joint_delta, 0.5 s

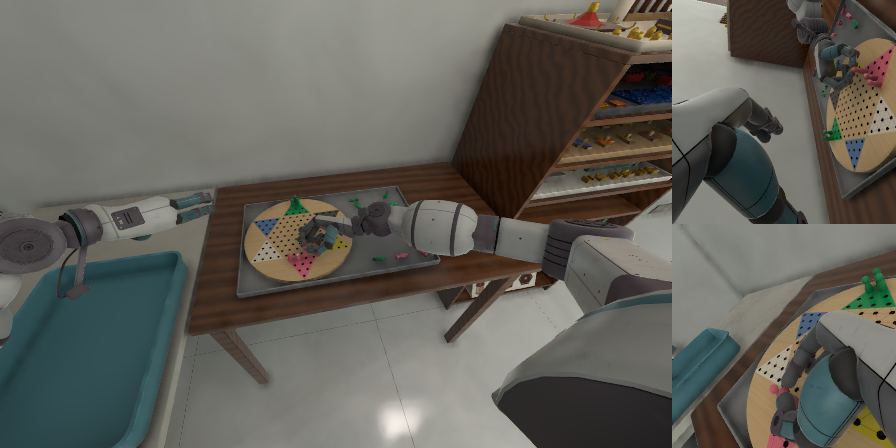R joints 58 57 -62 93 138 -30 -11, 657 -158 69, -25 87 -42, 97 25 -5, 0, tips 24 44 134, 27 71 136, 9 56 79. L joints 63 52 -42 115 80 -40 -67, 730 113 266, 72 -24 -66, 12 97 -22, 119, tips 21 14 152, 30 -130 154, 6 -130 154. Torso joints 481. Base. Camera 188 -35 684, 62 -30 -72, -44 -90 0

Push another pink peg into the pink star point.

R493493504490499497492500t501505498i501494497m500500501 Lt500500500i500500500m500500500 B500500500
